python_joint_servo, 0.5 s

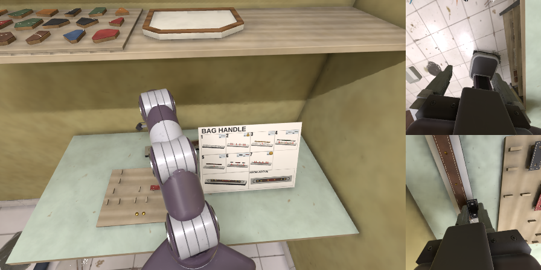R joints 43 49 19 69 0 44 101, 416 -525 66, -1 1 -100, -58 82 1, 23. L joints 5 4 32 108 0 37 -5, 381 218 182, 0 0 -100, 0 -100 0, 94. Torso joints 730. Base. Head -64 47. Camera -22 -74 786, 30 -61 -73, -90 -44 0
right.servo_j([0.758, 0.854, 0.330, 1.205, 0.002, 0.762, 1.769])
right.gripper.move(0.023)
left.servo_j([0.094, 0.064, 0.553, 1.877, 0.001, 0.647, -0.095])
left.gripper.move(0.094)
torso.move(0.730)
base.move(0.000, 0.000, 0.000)
head.move(-1.114, 0.815)

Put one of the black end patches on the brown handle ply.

right.servo_j([0.730, 1.000, 0.268, 1.048, 0.009, 0.823, 1.766])
right.gripper.move(0.020)
left.servo_j([0.094, 0.063, 0.553, 1.878, 0.001, 0.647, -0.095])
